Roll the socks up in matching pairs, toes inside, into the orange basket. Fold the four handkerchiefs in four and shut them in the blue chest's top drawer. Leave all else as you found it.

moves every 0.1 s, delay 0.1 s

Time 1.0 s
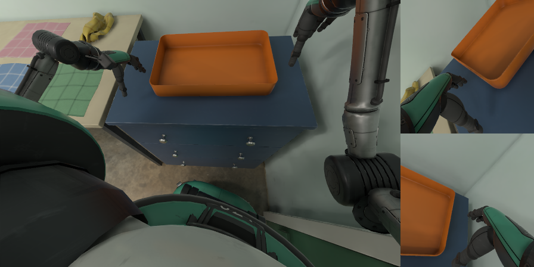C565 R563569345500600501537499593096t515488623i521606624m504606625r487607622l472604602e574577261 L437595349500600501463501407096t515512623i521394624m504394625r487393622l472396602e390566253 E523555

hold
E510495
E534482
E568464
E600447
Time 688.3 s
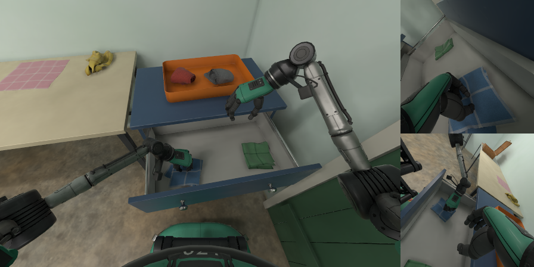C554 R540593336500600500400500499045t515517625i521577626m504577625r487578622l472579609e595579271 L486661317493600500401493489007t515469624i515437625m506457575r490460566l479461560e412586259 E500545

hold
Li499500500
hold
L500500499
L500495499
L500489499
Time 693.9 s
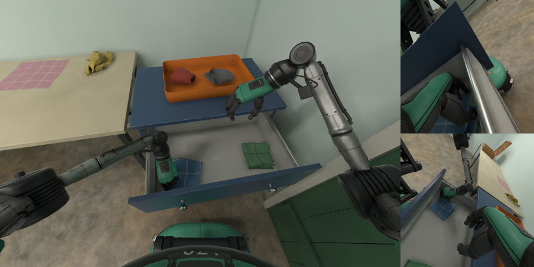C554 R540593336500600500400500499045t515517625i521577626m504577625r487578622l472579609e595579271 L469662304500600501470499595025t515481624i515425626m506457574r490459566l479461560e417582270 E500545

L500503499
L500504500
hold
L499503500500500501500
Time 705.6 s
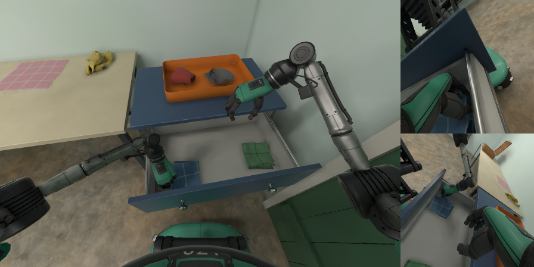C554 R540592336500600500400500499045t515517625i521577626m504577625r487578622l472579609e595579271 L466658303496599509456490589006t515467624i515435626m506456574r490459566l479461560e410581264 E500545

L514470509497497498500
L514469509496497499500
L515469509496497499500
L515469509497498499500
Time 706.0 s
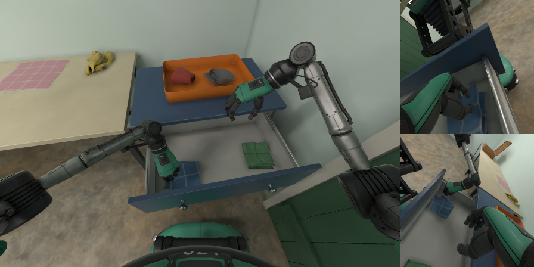C554 R540593336500600500400500499045t515517625i521577626m504577625r487578622l472579609e595579271 L472645306497600505453494588004t515467624i515439625m506456574r490459566l479461560e411579267 E500545

L514470509497498499500
L513472508497497499500
L508482505498498499500
hold
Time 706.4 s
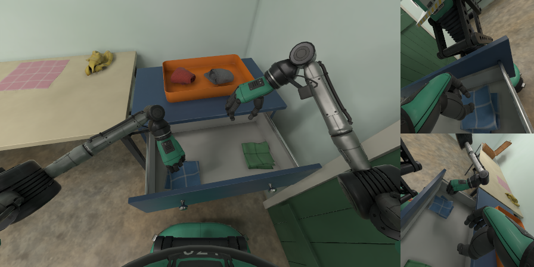C554 R540593336500600500400500499045t515517625i521577626m504577625r487578622l472579609e595579271 L478632310499600501449499586004t515467624i515439625m506456574r490459566l479461560e414577272 E500545

hold
hold
L498507503502494502500
L496513506503489503500
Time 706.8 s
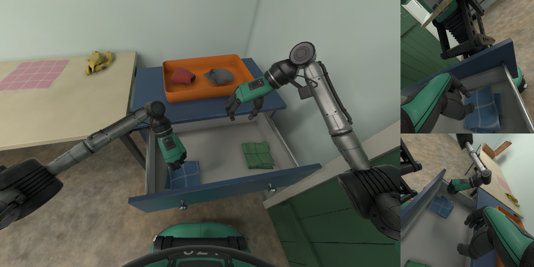C554 R540593336500600500400500499045t515517625i521577626m504577625r487578622l472579609e595579271 L478631310500600500449500586004t515467624i515439625m506456574r490459566l479461560e415577273 E500545

L495516507504486504500
L495515507504486504500
L495515507505486504500
L494515507505486505500
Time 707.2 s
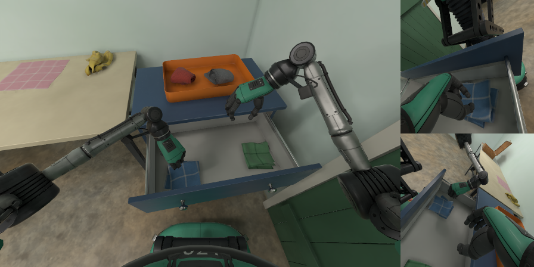C554 R540593336500600500400500499045t515517625i521577626m504577625r487578622l472579609e595579271 L476637314493600505432492573004t515467624i515439625m506456574r490459566l479461560e413578270 E500545

L494515507504487505500
L495515507504487504500
L495515507505486504500
L495515507505486504500
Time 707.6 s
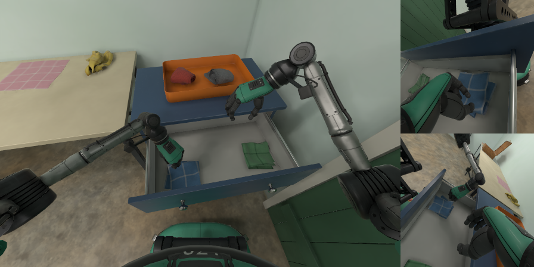C554 R540593336500600500400500499045t515517625i521577626m504577625r487578622l472579609e595579271 L473644317484598508420483558004t515467624i515439625m506456574r490459566l479461560e412579267 E500545

L495515507505486504500
L495515507504487504500
L497514505503492503500
L499514501
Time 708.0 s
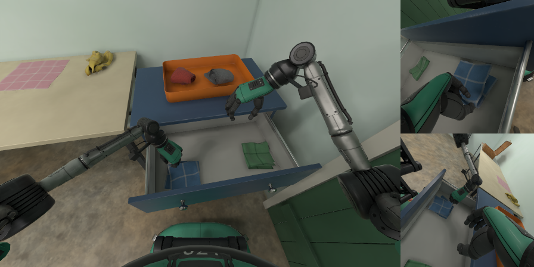C554 R540593336500600500400500499045t515517625i521577626m504577625r487578622l472579609e595579271 L471651320477597510412475540004t515467624i515439625m506456574r490459566l479461560e411581265 E500545

L501514499
L500513500
L500513500
L500512500
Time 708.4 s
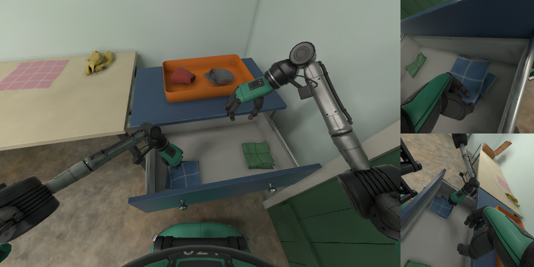C554 R540593336500600500400500499045t515517625i521577626m504577625r487578622l472579609e595579271 L471656320476597511412474539004t515467624i515439625m506456574r490459566l479461560e413582265 E500545

L501508499
hold
hold
hold
L499501501
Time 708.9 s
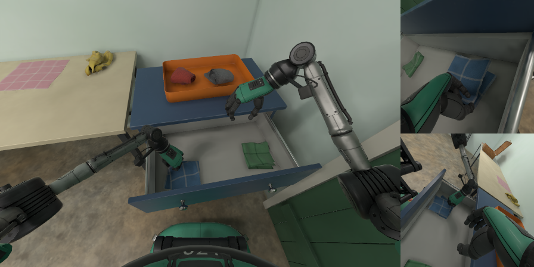C554 R540593336500600500400500499045t515517625i521577626m504577625r487578622l472579609e595579271 L471659320476597511412474539004t515467624i515439625m506456574r490459566l479461560e414583264 E500545

L499502502
L499501503
L498500505
L497500506
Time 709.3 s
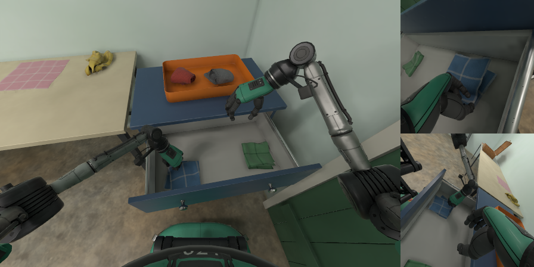C554 R540593336500600500400500499045t515517625i521577626m504577625r487578622l472579609e595579271 L471660321476597511412474539004t515467624i515439625m506456574r490459566l479461560e415583265 E500545

L497500506
L497500506
L497500506
L498500506
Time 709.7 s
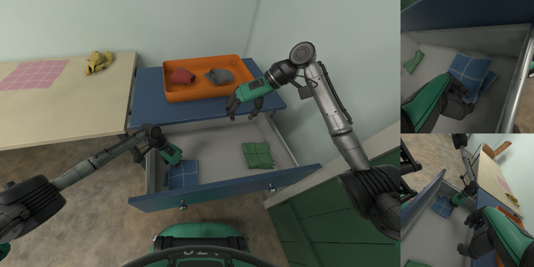C554 R540593336500600500400500499045t515517625i521577626m504577625r487578622l472579609e595579271 L469660324476597511412474539004t515467624i515439625m506456574r490459566l479461560e416583266 E500545

L498500506
L497499506
L497499506
L497500506
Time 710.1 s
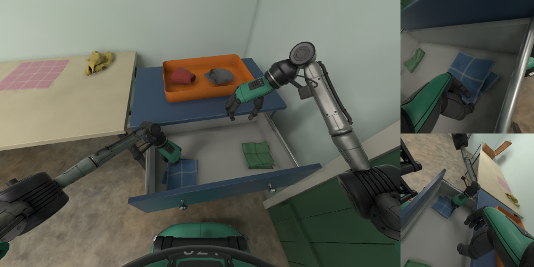C554 R540593336500600500400500499045t515517625i521577626m504577625r487578622l472579609e595579271 L468660326476597511412474539004t515467624i515439625m506456574r490459566l479461560e417583267 E500545

L498500506
hold
L499499501
hold
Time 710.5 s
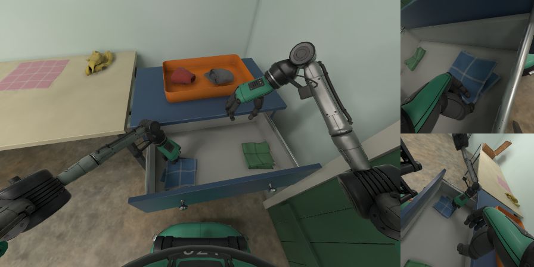C554 R540593336500600500400500499045t515517625i521577626m504577625r487578622l472579609e595579271 L467660328476597511412474539004t515467624i515439625m506456574r490459566l479461560e418583269 E500545

L500500500
hold
L500499501
L500497502
L500497504
L501498505
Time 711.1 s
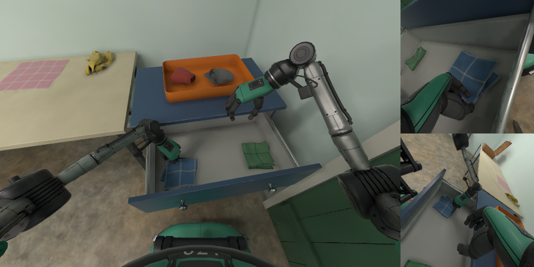C554 R540593336500600500400500499045t515517625i521577626m504577625r487578622l472579609e595579271 L467660329476597511412474539004t515467624i515439625m506456574r490459566l479461560e418582269 E500545

L501499505
L500500505
L500500505
L500499505
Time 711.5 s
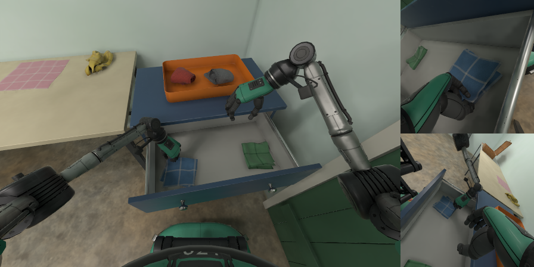C554 R540593336500600500400500499045t515517625i521577626m504577625r487578622l472579609e595579271 L468659331476597511412474539004t515467624i515439625m506456574r490459566l479461560e419582270 E500545

L500496503e499496504
L501491500
L501488499
L501487498
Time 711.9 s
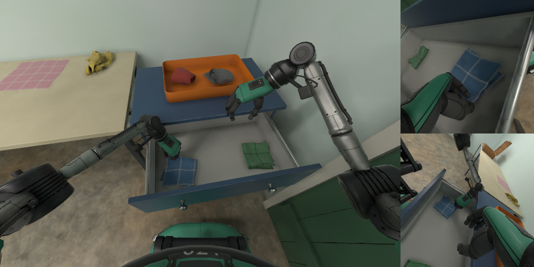C554 R540593336500600500400500499045t515517625i521577626m504577625r487578622l472579609e595579271 L468658332476597511412474539004t515467624i515439625m506456574r490459566l479461560e419581271 E500545

L505482495499498498500
L509475490498494496500
L511471487498492495500
L512469486498491494500
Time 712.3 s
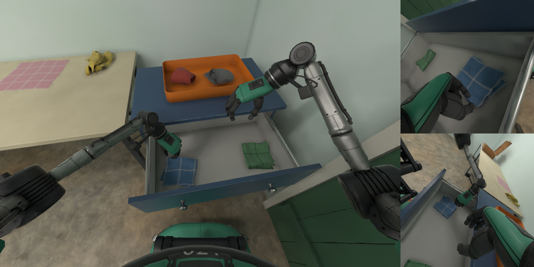C554 R540593336500600500400500499045t515517625i521577626m504577625r487578622l472579609e595579271 L471648329479597508409478535004t515467624i515439625m506456574r490459566l479461560e415580270 E500545

L512469486498491494500
L512469487498491494500
L513469487498491494500
L513469487498491495500
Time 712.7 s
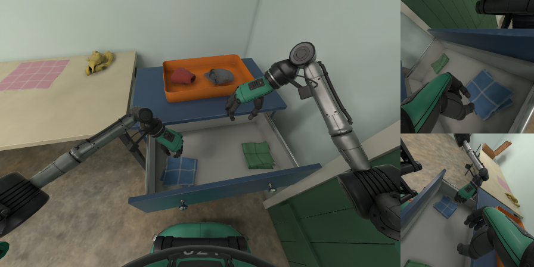C554 R540593336500600500400500499045t515517625i521577626m504577625r487578622l472579609e595579271 L476635323487599504404487523004t515467624i515439625m506456574r490459566l479461560e409579265 E500545

L509477490498494496500
L504490495
L500498499499499499500
L500500500
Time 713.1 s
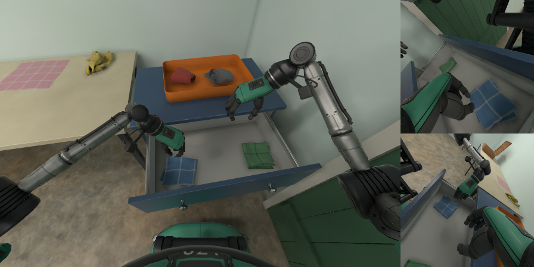C554 R540593336500600500400500499045t515517625i521577626m504577625r487578622l472579609e595579272 L479628320492600502402492516004t515467624i515439625m506456574r490459566l479461560e406578263 E500545

hold
R500499500500504500500 L500493500500497500500
R500499500500510500500 L499482500500491499500
R499499500500513500500 L498475500500486497500
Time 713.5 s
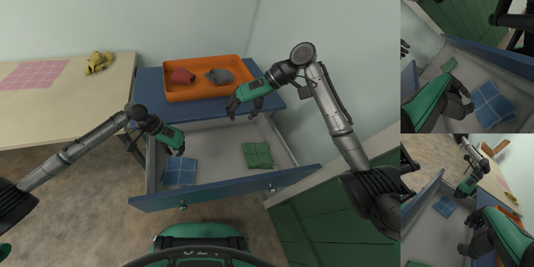C554 R540592336500600500400500503045t515517625i521577626m504577625r487578622l472579609e595579271 L479626320492600501401492512004t515467624i515439625m506456574r490459566l479461560e406578263 E500545

R499499500500514500500 L498473500500485497500
R499499500500515499500 L498474500500485497500
R499499501500515499500 L498474500500485497500
R499499501500515500500 L498474500500485497500
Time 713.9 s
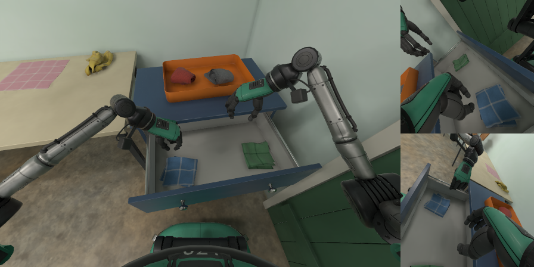C554 R539592337500600500403500524045t515517625i521577626m504577625r487578622l472579609e597581268 L479614320497600500401497490004t515467624i515439625m506456574r490459566l479461560e401575260 E500545

R500499500500515500500 L498473500500485497500
R500499500500514500500 L498477500500485498500
R499499500500514500500 L498484502500485499500
R499499500500514500500 L498488504500484500500
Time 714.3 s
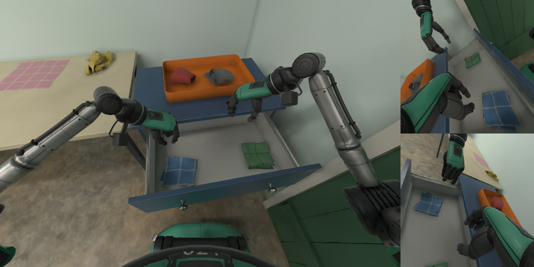C554 R539592337500600500410500544045t515517625i521577626m504577625r487578622l472579609e598582265 L478604320500600500405500469004t515467624i515439625m506456574r490459566l479461560e397572257 E500545

R499499500500513500500 L498489504500484500500
R499499501501513500500 L498489503500485501500
R499499501500514499500 L497490503500485501500
R499499500500514499500 L497489504500484500500
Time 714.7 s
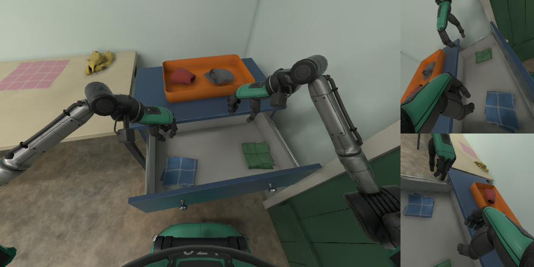C554 R539592337500600500421500561045t515517625i521577626m504577625r487578622l472579609e598584262 L477600321500600499415500448004t515467624i515439625m506456574r490459566l479461560e395571256 E500545

R499499500500513500500 L497489503500484500500
R499500500500513500500 L497489503500484500500
R499500500500514500500 L498489503500484501500e499497503
R499499500500514500500 L498489504500485501500
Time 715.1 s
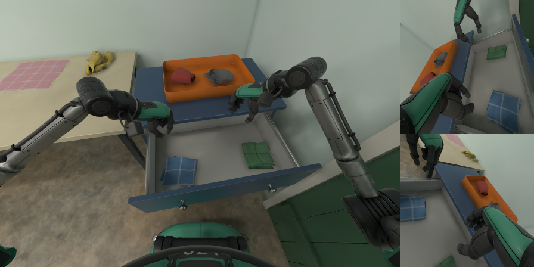C554 R538591337500600500435500576045t515517625i521577626m504577625r487578622l472579609e597585261 L475595323501600499430500429004t515467624i515439625m506456574r490459566l479461560e395571255 E500545

R500499500500513499500 L497489504501485501500
R500499500500510499500 L498491503501488500500
hold
hold
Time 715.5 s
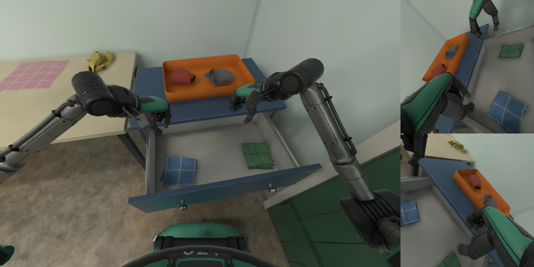C554 R538591338500600500449500586045t515517625i521577626m504577625r487578622l472579609e596586260 L475591324500600500444500417004t515467624i515439625m506456574r490459566l479461560e395570257 E500545

R500500500
Lt500502500i500497501m500500501
Lt499512502i500485502m499499513r500502505l500501501
Lt499528502i501471502m498483537r499499527l501503516
Lt500538499i504465499m497460546r497470551l499488540
Lt501532497i502472497m499447533r497443547l494454545
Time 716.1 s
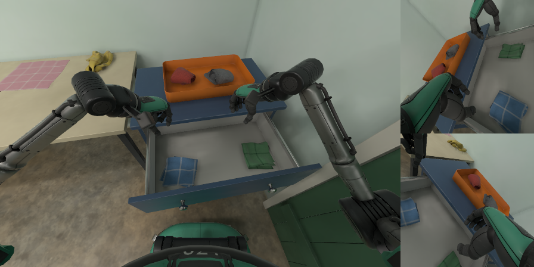C554 R538591338500600500449500586045t515517625i521577626m504577625r487578622l472579609e596586261 L475591324500600500444500417026t514480626i515423628m505454592r490462576l479463564e396570257 E500545

Li504485497m500456513r498438523l490435523
Li503494498m500476501r500464504l494454502
Lm500490499r500484498l500479494
Ll501492496
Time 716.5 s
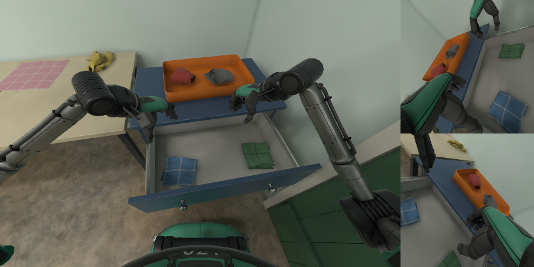C554 R538591338500600500449500586045t515517625i521577626m504577625r487578622l472579609e596586261 L475591324500600500444500417096t515511623i519396625m504400626r487402623l471408608e396570257 E500545

Ll501496498
Ll500498499 B499504501
B498511503
B498518504
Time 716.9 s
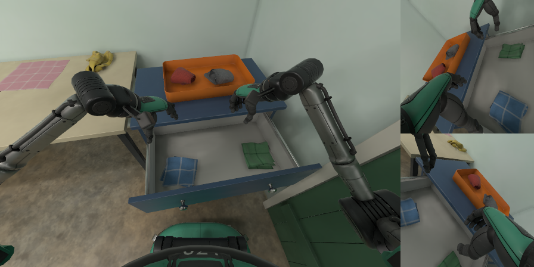C554 R538591338500600500449500586045t515517625i521577626m504577625r487578622l472579609e595586260 L475591324500600500444500417096t515512623i521394624m504394625r487393621l472396602e395570257 E500545

B497524506
B495530508
B494536509
B494542510
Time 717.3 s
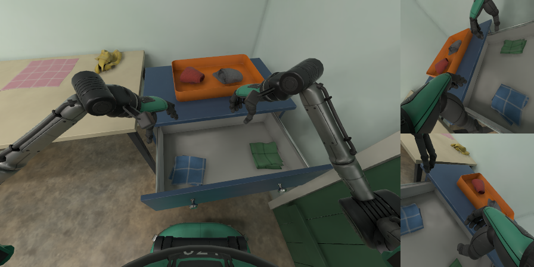C554 R538591337500600500449500586045t515517625i521577626m504577625r487578622l472579609e595586260 L475591324500600500444500417096t515512623i521394624m504394625r487393621l472396602e395570257 E500545

B493547511
B492551513
B492554514
B491557514
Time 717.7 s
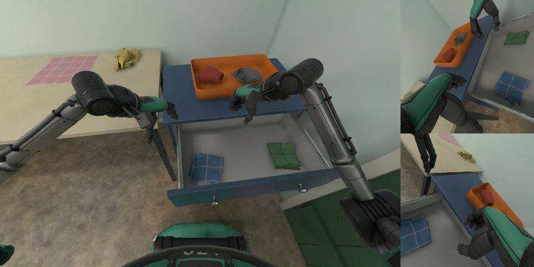C554 R538591337500600500449500586045t515517625i521577626m504577625r487578622l472579609e596586260 L475591324500600500444500417096t515512623i521394624m504394625r487393621l472396602e395570257 E500545

B491559514
B490560515
B490560515
B490560515
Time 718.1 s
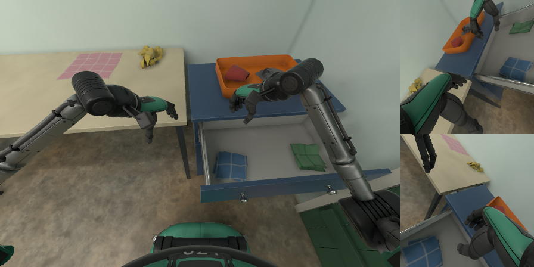C554 R538591338500600500449500586045t515517625i521577626m504577625r487578622l472579609e592586261 L475591324500600500444500417096t515512623i521394624m504394625r487393621l472396602e392570256 E500545

B491559515
R500500500 B491556514
B492553513
B493550513
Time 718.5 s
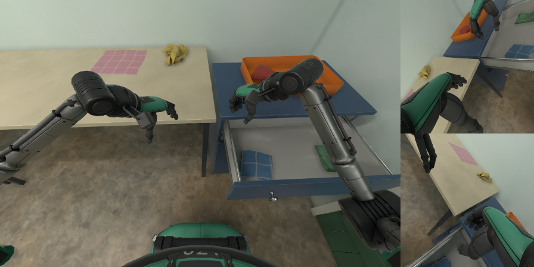C554 R538591338501600500449501586045t515517625i521577626m504577625r487578622l472579609e596586261 L475591324500600500444500417096t515512623i521394624m504394625r487393621l472396602e396570257 E500545

B493547512
B493542510
B494536509
B496529508
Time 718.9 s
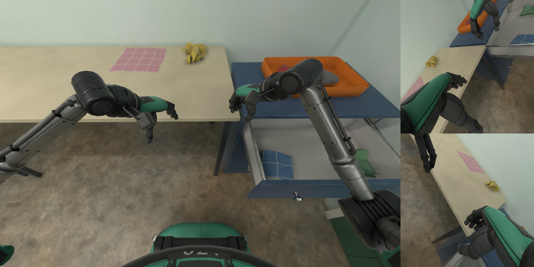C554 R538591338501600500449501586045t515517625i521577626m504577625r487578622l472579609e596586260 L475592324500600500444500417096t515512623i521394624m504394625r487393621l472396602e396570257 E500545

B497523506
B498517504
B498511502
B500505501
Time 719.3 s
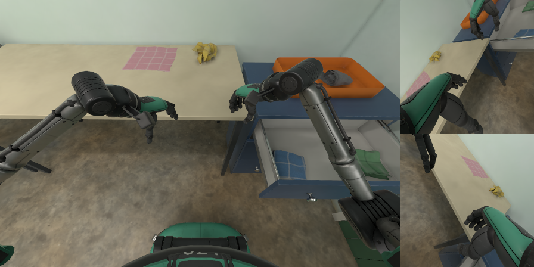C554 R538591338501600500449501586045t515517625i521577626m504577625r487578622l472579609e596586261 L475591324500600500444500417096t515512623i521394624m504394625r487393621l472396602e396570257 E500545

B503503500
B507505500
B512510500
R498500501500500500500 B517515500
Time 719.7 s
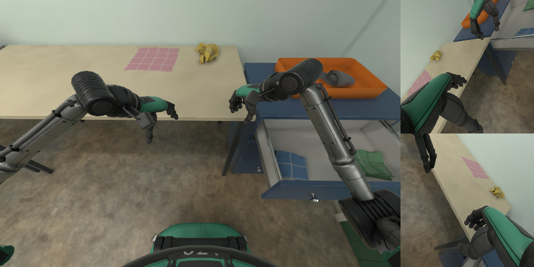C554 R538591338500600500449500586045t515517625i521577626m504577625r487578622l472579609e595586261 L474591324500600500444500417096t515512623i521394624m504394625r487393621l472396602e395571258 E500545

B521519500
B525522501
L500500500 B529525501
B532528500
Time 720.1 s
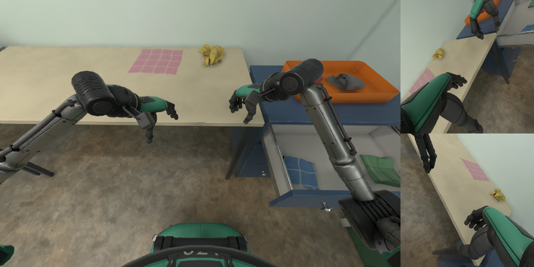C554 R538591338500600500449500586045t515517625i521577626m504577625r487578622l472579609e596586261 L475591324500600500444500417096t515512623i521394624m504394625r487393621l472396602e396570258 E500545

B535530500
B538533500
B540535500
B542537500
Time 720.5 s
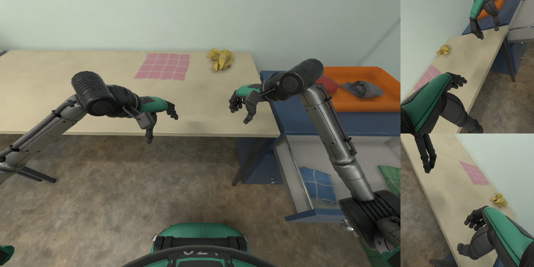C554 R538591338500600500449500586045t515517625i521577626m504577625r487578622l472579609e596586261 L475591324500600500444500417096t515512623i521394624m504394625r487393621l472396602e395570257 E500545

B543538501
B544539501
B544539501
B544538500
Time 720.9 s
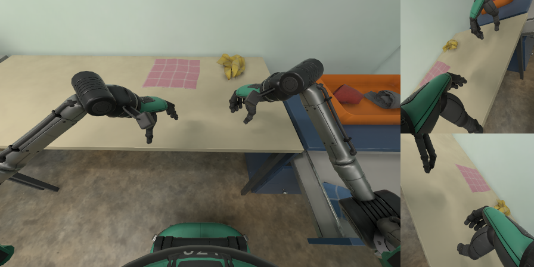C554 R538591338500600500449500586045t515517625i521577626m504577625r487578622l472579609e594586263 L475591324500600500444500417096t515512623i521394624m504394625r487393621l472396602e393570259 E500545

B543538500
B542537500
B540535501
B537532501
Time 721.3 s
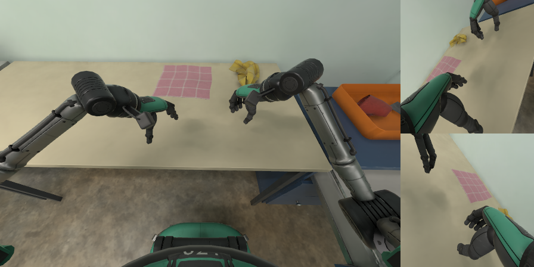C554 R538591337500600500449500586045t515517625i521577626m504577625r487578622l472579609e596586260 L475591324500600500444500417096t515512623i521394624m504394625r487393621l472396602e396570257 E500545

B534530500
B531528500
B528525500
B524521500
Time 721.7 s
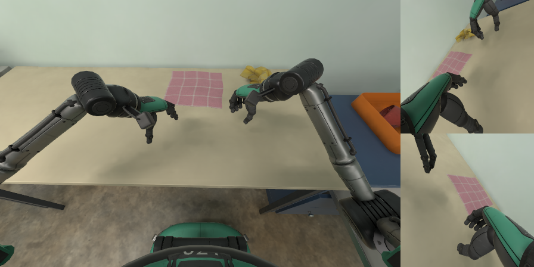C554 R538591337500600500449500586045t515517625i521577626m504577625r487578622l472579609e596586260 L475591324500600500444500417096t515512623i521394624m504394625r487393621l472396602e396570257 E500545

B520517500
B515513500
B511509500
B506505500
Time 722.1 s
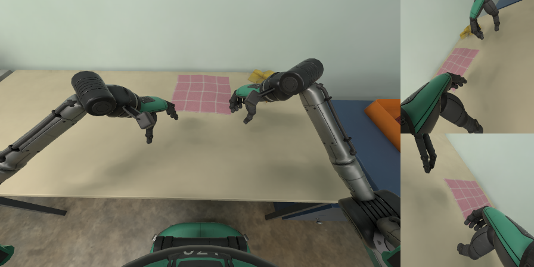C554 R538591337500600500449500586045t515517625i521577626m504577625r487578622l472579609e596586260 L475592324500600500444500417096t515512623i521394624m504394625r487393621l472396602e396570257 E500545

hold
hold
hold
hold
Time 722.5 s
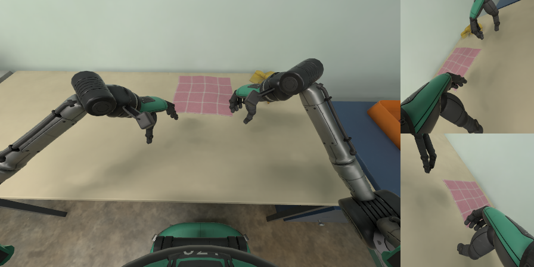C554 R538591338500600500449500586045t515517625i521577626m504577625r487578622l472579609e596586260 L475591324500600500444500417096t515512623i521394624m504394625r487393621l472396602e396570257 E500545

hold
hold
hold
hold
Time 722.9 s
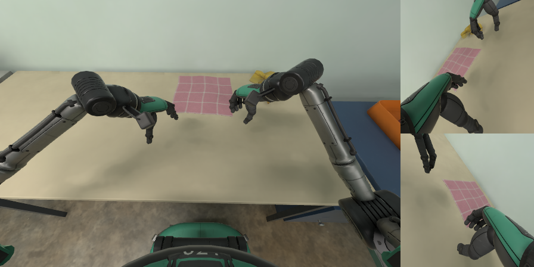C554 R538591338500600500449500586045t515517625i521577626m504577625r487578622l472579609e596586260 L475591324500600500444500417096t515512623i521394624m504394625r487393621l472396602e396570257 E500545

hold
hold
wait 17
R500502511500504500500 L501502514500497500500t500493501i500508501m500504500r500504500l500502501
R500505522500508500500 L503505529500494500500t500487501i500514501m500510500r500509500l500506503
